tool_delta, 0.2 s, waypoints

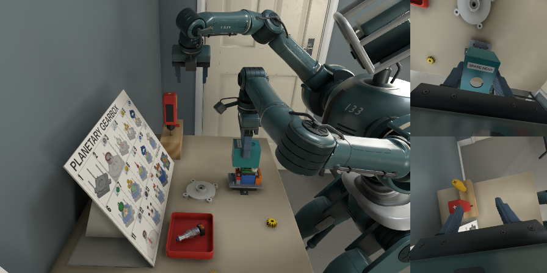R -33 291 942, 1 87 50, 100 -1 1, 70. L 131 441 766, 0 100 0, 2 0 100, 58. Base. Camera 576, 2 47 88, 100 -3 0

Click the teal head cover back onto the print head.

R500500500500499500500 L500500515500500499490 B501500500
